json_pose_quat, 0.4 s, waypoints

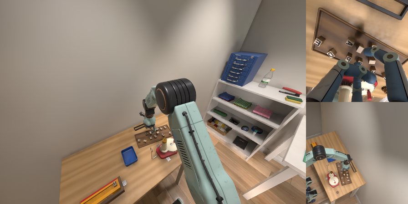R 506 -116 68, 0 0 -100, -24 -97 0, 36, tips 0 28 102, 22 12 146, -21 13 147. Base. Camera 48 160 707, 68 -46 -57, -56 -83 0
{"arm": {"position": [0.506, -0.116, 0.068], "rotation": [0.002, -0.993, 0.119, 0.002], "gripper": 0.036, "thumb": [0.000, 0.028, 0.102], "index": [0.022, 0.012, 0.146], "middle": [-0.021, 0.013, 0.147]}, "base": [0.000, 0.000, 0.000]}

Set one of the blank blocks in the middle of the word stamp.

{"arm": {"position": [0.509, -0.122, 0.061], "rotation": [-0.003, -0.993, 0.121, 0.000], "index": [0.021, 0.012, 0.147]}}
